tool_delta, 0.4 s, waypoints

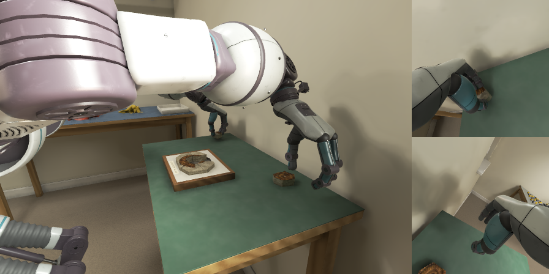R 232 223 424, 0 100 0, 33 0 -94, 67, tips 21 14 153, 30 101 154, 6 102 154. L 56 289 1008, 0 100 -1, -80 -1 -60, 34, tips 22 -28 154, 30 -82 155, 6 -84 155. Base. Camera 333, -1 30 95, 100 3 0

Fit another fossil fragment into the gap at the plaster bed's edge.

R499500500t500500500m500500500 L521524462500500537485t501489498i500507498m499505499 B500500500
